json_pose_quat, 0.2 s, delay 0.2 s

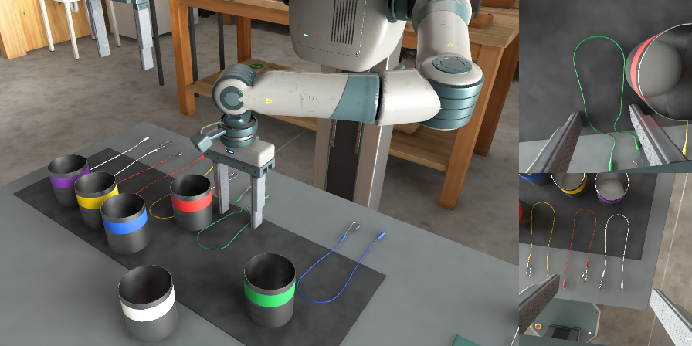R 617 -223 251, 0 0 -100, 0 -100 0, 128. L 656 112 12, 0 0 -100, 3 -100 0, 69. Camera 1197 555 555, -68 -50 -54, -59 81 0
{"right": {"position": [0.617, -0.223, 0.251], "rotation": [0.000, 1.000, 0.000, -0.001], "gripper": 0.128}, "left": {"position": [0.656, 0.112, 0.012], "rotation": [0.000, 1.000, 0.017, 0.000], "gripper": 0.069}}

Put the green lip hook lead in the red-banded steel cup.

{"right": {"position": [0.618, -0.223, 0.251]}, "left": {"position": [0.656, 0.112, 0.010], "rotation": [0.001, 1.000, 0.017, 0.001], "gripper": 0.007}}
